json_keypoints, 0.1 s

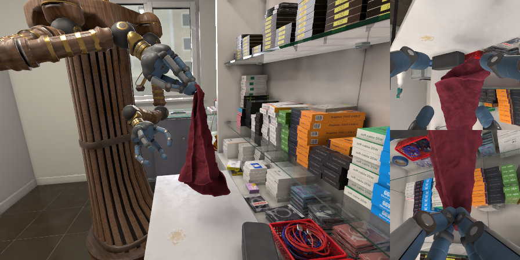R 733 -170 1243, 73 27 -62, 17 81 56, 3, tips 0 -9 181, 8 2 183, 2 14 184, -12 -2 184. L 498 -124 963, 83 -14 -54, -26 76 -59, 100, tips 0 60 179, 60 0 179, 0 -60 179, -60 0 179. Camera 1159 -672 1273, -61 75 -24, 78 62 -4
{"right": {"points": [645.0, -202.6, 1318.0, 731.2, -179.1, 1237.1, 735.1, -160.5, 1249.9], "thumb": [0.0, -8.8, 181.1], "index": [8.4, 1.6, 183.0], "middle": [1.5, 13.6, 183.6], "ring": [-11.7, -1.7, 184.4]}, "left": {"points": [399.0, -106.3, 1027.9, 482.9, -77.7, 927.3, 513.6, -169.4, 998.3], "thumb": [0.0, 59.5, 179.2], "index": [59.7, 0.3, 179.1], "middle": [0.3, -60.2, 178.7], "ring": [-60.0, -0.3, 179.0]}}

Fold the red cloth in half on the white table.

{"right": {"points": [646.0, -205.5, 1318.0, 731.7, -178.5, 1237.9, 734.7, -162.2, 1249.0], "thumb": [0.0, 9.4, 170.5], "index": [-19.5, -0.1, 167.5], "middle": [-0.4, -15.0, 166.8], "ring": [19.1, 0.2, 168.0]}, "left": {"points": [398.9, -106.3, 1028.0, 482.9, -77.6, 927.2, 513.6, -169.6, 998.5], "thumb": [0.0, 59.6, 179.2], "index": [60.0, 0.4, 179.1], "middle": [0.1, -59.8, 178.3], "ring": [-60.0, -0.3, 178.9]}}
